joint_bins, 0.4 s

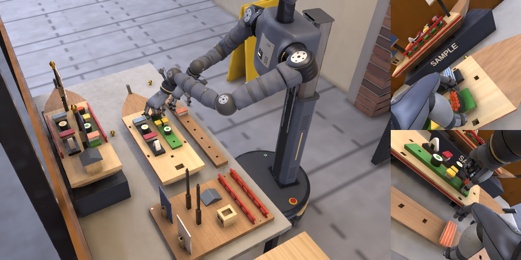R joints 22 33 -42 117 19 -78 37, 485 -128 48, 0 0 -100, 97 23 0, 68, tips 15 5 124, 23 88 125, 6 88 125, -10 41 66, -21 39 60. L joints 63 -2 -76 66 23 -84 80, 625 -62 83, 0 0 -100, -97 -25 -1, 54, tips 15 -11 125, 25 -80 126, 6 -80 125, -10 -42 58, -22 -41 52. Torso joints 725. Base. Camera 803 1298 1205, -20 -72 -67, -96 28 -1

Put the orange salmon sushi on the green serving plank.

127 127 128 127 126 129 129 182 128 128 128 128 128 128 128 128 128 128 128 128 128 128 128 129 128 129 129 129 126 127 151 128 128 128 127 128 128 129 126 128 128 129 131 128 129 131 128 128 128 128
